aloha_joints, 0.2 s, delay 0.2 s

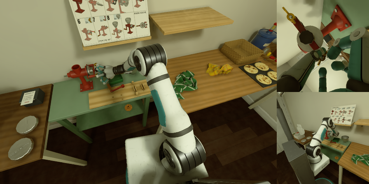R joints -15 50 89 98 56 129, 688 381 146, 23 91 -35, -97 22 -7, 20, tips 0 0 147, 26 -8 108, 16 22 108, -16 21 108, -25 -9 108. Torso joints 712. Base. Head -9 54. Camera 16 176 789, 58 -10 -81, -16 -99 0
[-0.261, 0.871, 1.561, 1.716, 0.974, 2.254, 0.13, 0.000, 0.000, 0.147, 0.026, -0.008, 0.108, 0.016, 0.022, 0.108, -0.016, 0.021, 0.108, -0.025, -0.009, 0.108, 0.712, 0.000, 0.000, 0.000, -0.162, 0.941]

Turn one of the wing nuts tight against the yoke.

[-0.268, 0.812, 1.672, 1.755, 0.977, 2.191, 0.14, 0.000, -0.005, 0.149, 0.025, -0.009, 0.108, 0.016, 0.021, 0.108, -0.016, 0.021, 0.108, -0.025, -0.008, 0.109, 0.712, 0.000, 0.000, 0.000, -0.162, 0.941]
